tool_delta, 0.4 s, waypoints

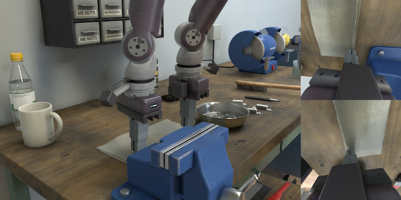R 91 284 736, -1 100 2, -72 -2 69, 2. L -32 284 600, -4 100 5, 64 6 -77, 2. Camera 319, -1 29 96, 100 2 0

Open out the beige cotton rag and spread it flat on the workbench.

R497595424499503500499 L491398427484501496498
